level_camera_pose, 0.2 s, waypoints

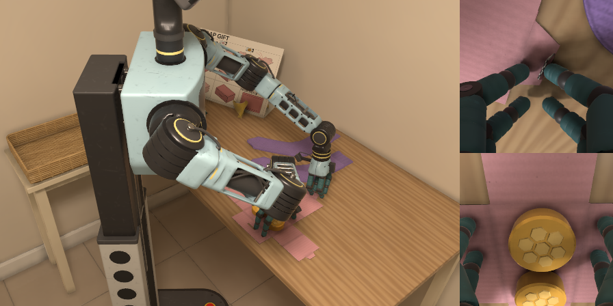R 172 1019 985, 0 100 0, -80 0 -60, 111, tips 19 -63 131, 19 64 131, -19 64 131, -19 -64 131. L 330 1013 1124, 6 99 -14, 53 9 84, 12, tips 19 14 132, 19 -14 131, -19 -14 131, -19 14 131. Base. Camera 1032, 2 61 80, 100 -3 0
R543755496500600500420500440111t500500500i500500500m500500500r500500500 L582753531506599486553509584012t500500500i500500500m500500500r500500500 B500500500

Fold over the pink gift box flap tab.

R543757496500600501420500440110t500502501i500501500m500497501r500502501 L581754529507599487553507584011t500499499m500500499
